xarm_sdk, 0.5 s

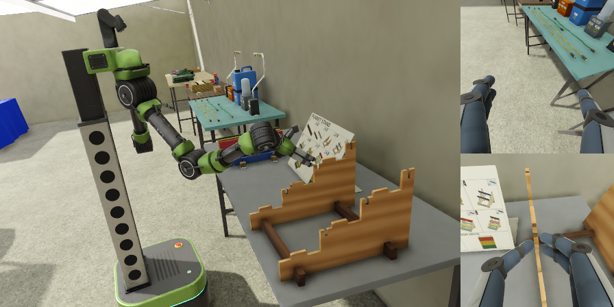R 593 -655 235, 77 -20 -61, -21 -98 5, 10, tips 0 -13 146, 12 13 146, -12 14 146. L 278 648 273, 43 69 -58, 85 -53 0, 126, tips 0 75 145, 12 -74 147, -12 -74 147. Base. Camera -13 -1575 692, 30 89 -35, 93 -36 -12
right.set_servo_cartesian([592.6, -655.1, 234.9, 175.0, -52.1, -8.1])
right.set_gripper_position(64)
right.move_thumb(0.0, -13.4, 145.5)
right.move_index(11.5, 12.9, 146.2)
right.move_middle(-11.5, 13.5, 146.3)
left.set_servo_cartesian([278.5, 647.7, 272.5, 180.0, -54.8, 58.1])
left.set_gripper_position(850)
left.move_thumb(0.0, 75.2, 145.4)
left.move_index(11.5, -74.1, 146.5)
left.move_middle(-11.5, -74.1, 146.5)
base.move(0.0, 0.0, 0.0)

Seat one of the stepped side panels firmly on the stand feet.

right.set_servo_cartesian([593.1, -655.0, 261.0, 174.9, -52.1, -8.1])
right.set_gripper_position(0)
right.move_thumb(0.0, -1.2, 141.2)
right.move_index(11.5, 3.9, 143.8)
right.move_middle(-11.5, 3.5, 143.9)
left.set_servo_cartesian([278.3, 647.7, 272.5, 180.0, -54.8, 58.1])
